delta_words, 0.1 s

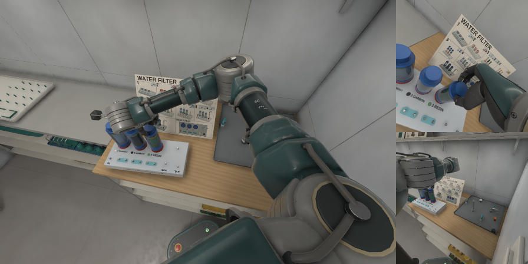R -208 526 376, 0 100 0, 13 0 99, 39, tips 15 19 124, 24 72 125, 6 74 126, -10 43 56, -22 42 51. Base. Head -27 56. Camera 739, 0 83 56, 100 0 0

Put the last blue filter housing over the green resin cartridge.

R right 1 up 1 ccw 27 open 12t500494500i500507500m500506500r500498504l501499503 B500500500 E500500
